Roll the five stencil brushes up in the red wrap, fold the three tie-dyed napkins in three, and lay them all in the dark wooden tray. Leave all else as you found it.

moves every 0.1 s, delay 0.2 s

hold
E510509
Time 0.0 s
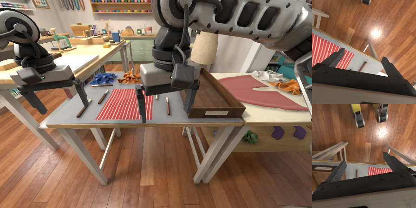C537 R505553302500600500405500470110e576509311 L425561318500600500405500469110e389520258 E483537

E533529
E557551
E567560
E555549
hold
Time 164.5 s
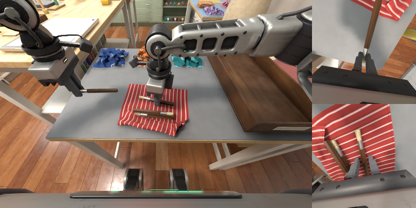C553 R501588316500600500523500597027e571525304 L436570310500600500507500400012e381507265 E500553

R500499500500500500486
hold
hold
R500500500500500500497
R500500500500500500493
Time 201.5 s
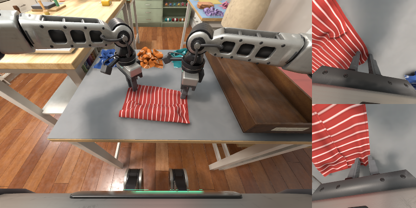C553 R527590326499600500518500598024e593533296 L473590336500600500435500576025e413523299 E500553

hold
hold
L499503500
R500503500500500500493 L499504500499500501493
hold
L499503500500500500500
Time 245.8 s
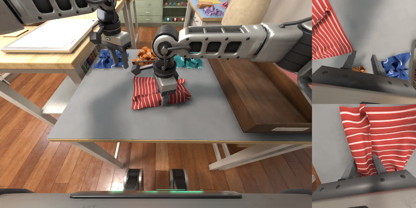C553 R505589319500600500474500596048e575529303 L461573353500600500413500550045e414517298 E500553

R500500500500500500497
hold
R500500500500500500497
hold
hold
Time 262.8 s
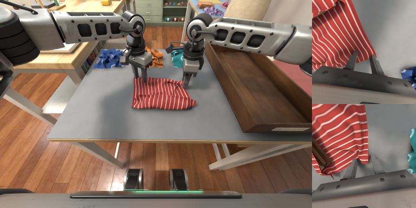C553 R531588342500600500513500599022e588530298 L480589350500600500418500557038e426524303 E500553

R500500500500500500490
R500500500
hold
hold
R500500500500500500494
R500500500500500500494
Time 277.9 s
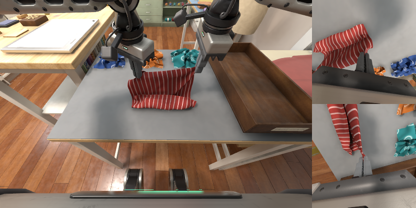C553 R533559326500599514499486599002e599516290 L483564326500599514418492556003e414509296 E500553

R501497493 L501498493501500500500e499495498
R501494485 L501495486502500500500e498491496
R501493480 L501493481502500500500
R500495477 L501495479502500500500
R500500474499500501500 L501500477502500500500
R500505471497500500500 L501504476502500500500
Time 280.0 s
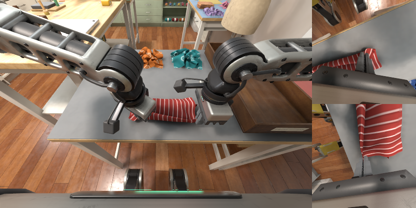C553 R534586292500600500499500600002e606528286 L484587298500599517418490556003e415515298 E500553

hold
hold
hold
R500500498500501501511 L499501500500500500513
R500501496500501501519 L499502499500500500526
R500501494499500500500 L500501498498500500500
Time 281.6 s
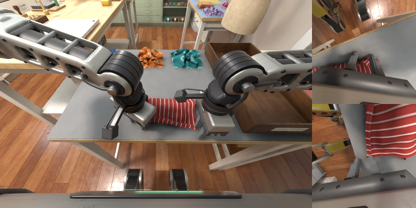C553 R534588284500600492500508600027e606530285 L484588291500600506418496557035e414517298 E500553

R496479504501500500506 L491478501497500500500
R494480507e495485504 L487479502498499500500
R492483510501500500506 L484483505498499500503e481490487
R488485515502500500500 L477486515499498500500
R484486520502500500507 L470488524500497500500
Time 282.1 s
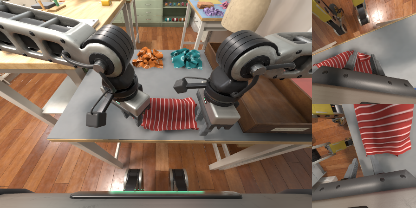C553 R532578287499600493500507600044e604523287 L479577291500600500417500556042e406512293 E500553

R480488523502500500500 L464490531500497500500
R479489525502500500507 L462490535
R480490524502500500500 L463491534500498501500
R482491522503500500504 L467493531500497501503
R487494516 L476495523500497501500
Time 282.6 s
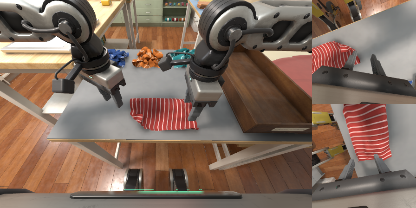C553 R522572298499600497500503600058e593519295 L461571307501600500415501553042e392514282 E500553

R492496510502500500500 L485497514
R497498505 L494499507501499500500
hold
L500500500
hold
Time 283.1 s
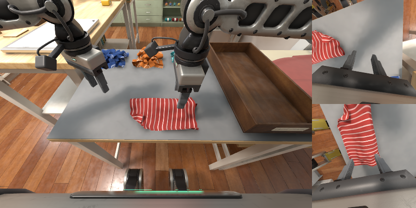C553 R517569305500600500500500600062e588518297 L451569316500600500413500549045e389515280 E500553

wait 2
R499501500500500500503
R497502502
R496502503
R496502503
R496502502500500500503
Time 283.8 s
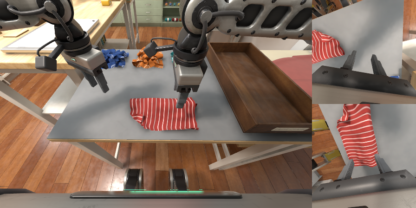C553 R516570305500600500500500600062e588518297 L451569315500600500413500549045e389515279 E500553

R496503503
R496503503
R496502503
R495502503
R495503503
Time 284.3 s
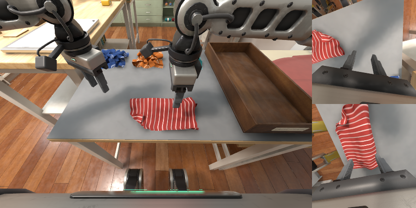C553 R513571307500600500500500600065e585519299 L451569315500600500413500549045e389515279 E500553

R496503503
R496502503
R496502502
R496502502
R496502503
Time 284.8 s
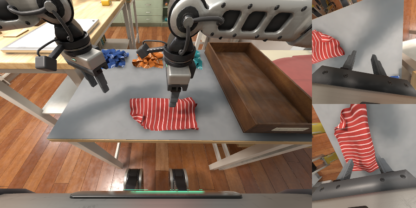C553 R511572308500600500500500600065e583520300 L451569315500600500413500549045e389515280 E500553

R496503503
R496503503500499500500
R496502503500499500503
R496503503
R496504503
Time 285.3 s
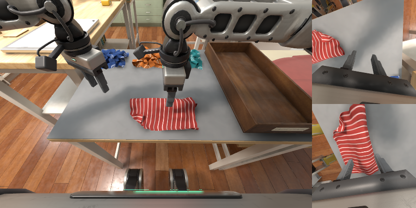C553 R509574310500600500499500600068e580520301 L451569315500600500413500549045e389515280 E500553

R497504502
R497504502
R496504502
R496504502
R497503502
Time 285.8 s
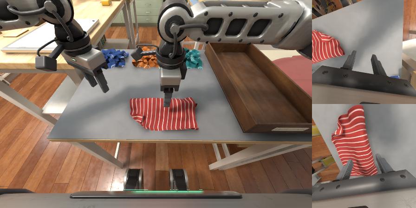C553 R507576311500600500499500600068e578522302 L451569315500600500413500549045e389515280 E500553

R498504502
R499505502
R499505501
R499505500
R499506500
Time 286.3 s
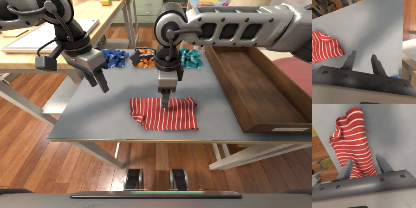C553 R505578312500600500499500600068e577523302 L451569315500600500413500549045e389515279 E500553

R499506501
R499505501
R499505501
R499506500
R500506500
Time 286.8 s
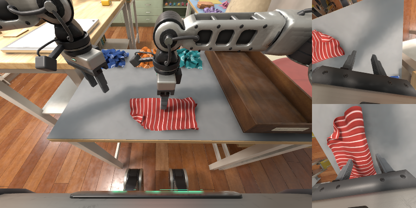C553 R505581313500600500499500600068e577524303 L451569315500600500413500549045e389515280 E500553

R500505500
R500505501
R500506501
R500506500
R500505500
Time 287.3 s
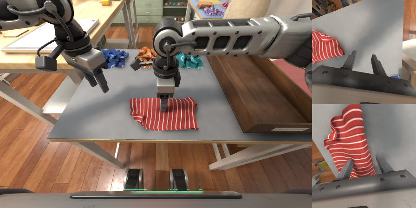C553 R505585313500600500499500600068e576526303 L451569315500600500413500549045e389515279 E500553

R500505500
R500506500
R500506500
R500506500
R500505500
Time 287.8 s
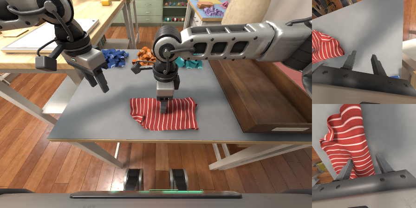C553 R505588313500600500499500600068e576528303 L451569315500600500413500549045e389515279 E500553

hold
hold
hold
hold
R500500498500499500497
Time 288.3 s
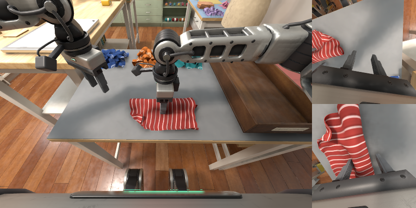C553 R505589313500600500499500600068e576528303 L451569315500600500413500549045e389515280 E500553

R500500497
R500500497500498500497
R500500498
R500500499500499500497
hold
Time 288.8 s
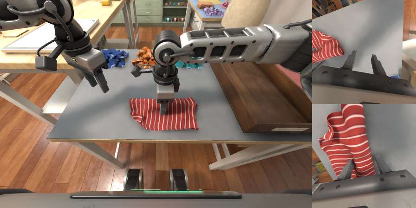C553 R505589312500600500497500600062e576528303 L451569315500600500413500549045e389515279 E500553

R500500500500499500497
hold
R500500500500500500497
hold
R500500500500500500497
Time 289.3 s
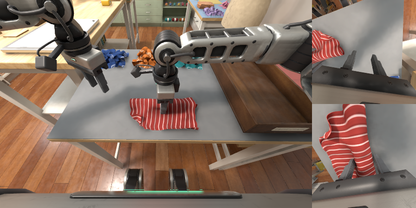C553 R505589311500600500496500600054e576528303 L451569315500600500413500549045e389515280 E500553

hold
R500500500501500500497
hold
R500500501500500500497
hold
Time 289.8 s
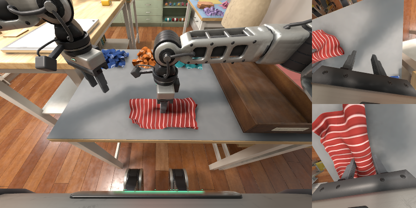C553 R505589311500600500496500600048e576528303 L451569315500600500413500549045e389515280 E500553

R500501500500500500497
R500501500
R500501501500500500497
hold
hold
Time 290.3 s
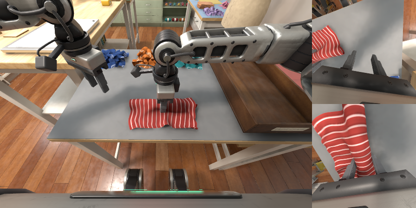C553 R505589311500600500496500600045e576528303 L451569315500600500413500549045e389515280 E500553

hold
hold
hold
hold
hold
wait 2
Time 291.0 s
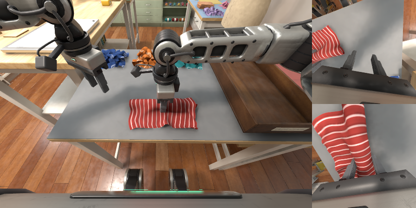C553 R505589311500600500496500600045e576528303 L451569315500600500413500549045e389515280 E500553

hold
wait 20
R500501500501500500497
R500499500
R499496500
R499494500
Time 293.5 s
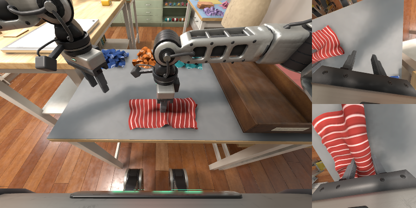C553 R505588311500600500496500600044e576528303 L451569315500600500413500549045e389515280 E500553

R500492500500500500497
R501489500500499500500
R502486500500498500497
R503483500500497500500
R505481501500497500497
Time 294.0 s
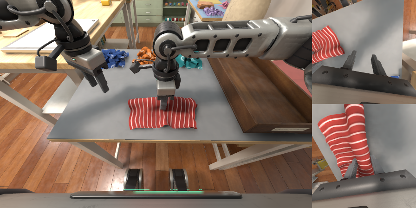C553 R505583311500600500494500600036e577525303 L451569315500600500413500549045e389515279 E500553

R504485501500498499500
R502493501500499500497
hold
R500500500500500500497
hold
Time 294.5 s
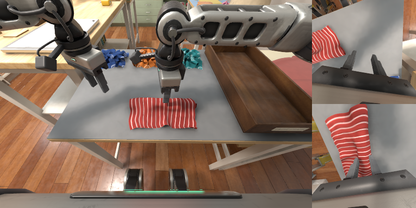C553 R507577312500600500491500600030e578523302 L451569315500600500413500549045e389515279 E500553

R500500500500500500497
hold
R500500500500500500497
hold
R500500500500500500497
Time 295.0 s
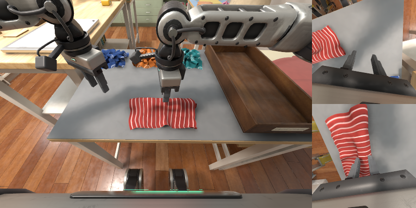C553 R507577312500600500491500600021e578522302 L451569315500600500413500549045e389515279 E500553

hold
R500500500500500500497
hold
R500500500500500500497
hold
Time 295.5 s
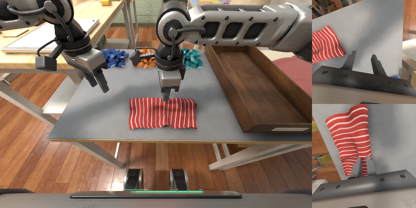C553 R507577312500600500491500600015e578522302 L451569315500600500413500549045e389515279 E500553

R500500500500500500497
hold
R500500500500500500497
hold
R500500500500500500537
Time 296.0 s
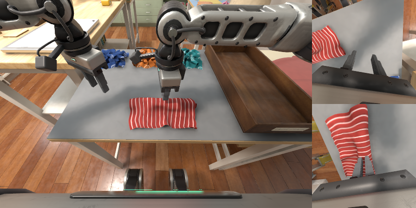C553 R506577312500600500491500600000e578522302 L451569315500600500413500549045e389515279 E500553

R499501500500501500500
R498503500499502500540
R497505501498503500525
R496506501498504500500
R497509500
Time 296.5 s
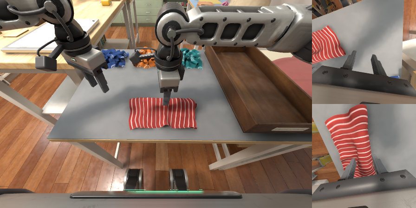C553 R506578312500600499494501600062e577523302 L451569315500600500413500549045e389515279 E500553

R498514500498501500500
R499517500
R499516500
R500514500
R500511500
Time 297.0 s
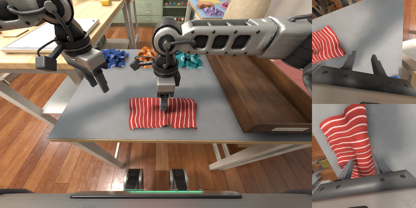C553 R505585312500600496496504600062e576527303 L451569315500600500413500549045e389515279 E500553

R500508500
R500505500
R500504500
hold
hold
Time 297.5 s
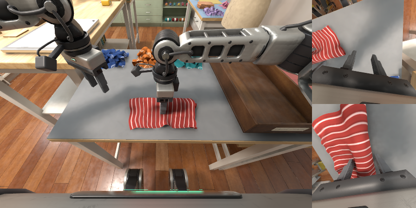C553 R505590312500600496496504600062e576530303 L451569315500600500413500549045e389515280 E500553

R501501500
hold
hold
hold
hold
hold
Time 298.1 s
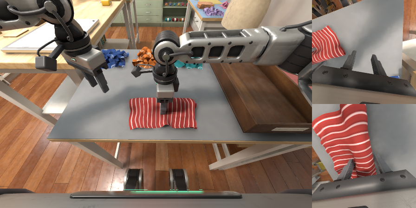C553 R505590312500600497496503600062e576530303 L451569315500600500413500549045e389515280 E500553

hold
hold
hold
hold
hold
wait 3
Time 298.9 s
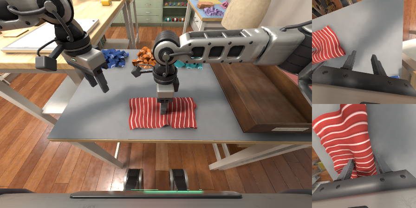C553 R505590312500600497496503600062e576530303 L451569315500600500413500549045e389515280 E500553

hold
hold
hold
hold
hold
